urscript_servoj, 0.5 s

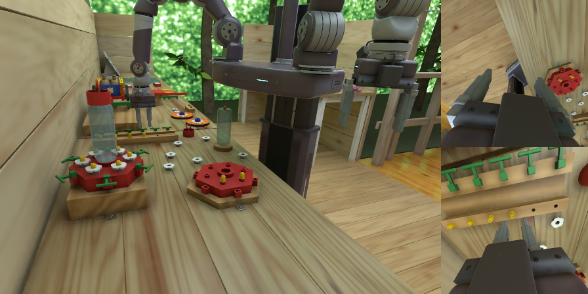R joints 35 36 43 93 3 9 76, 331 -375 87, 0 1 -100, -92 40 1, 30. L joints 53 10 23 121 1 25 -19, 236 423 267, 1 0 -100, 57 -82 0, 94. Torso joints 826. Base. Camera 819 589 405, -64 -67 -37, -73 68 4
servoj([0.6078, 0.6259, 0.7544, 1.6145, 0.0499, 0.1533, 1.3240]) # right
rq_move(173) # right
servoj([0.9326, 0.1693, 0.4073, 2.1191, 0.0134, 0.4365, -0.3362]) # left
rq_move(0) # left
set_torso([0.826])
set_base([0.000, 0.000, 0.0000])

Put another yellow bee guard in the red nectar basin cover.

servoj([0.6349, 0.6970, 0.7531, 1.5536, 0.0003, 0.1401, 1.3443]) # right
servoj([0.9315, 0.1693, 0.4077, 2.1192, 0.0107, 0.4355, -0.3326]) # left
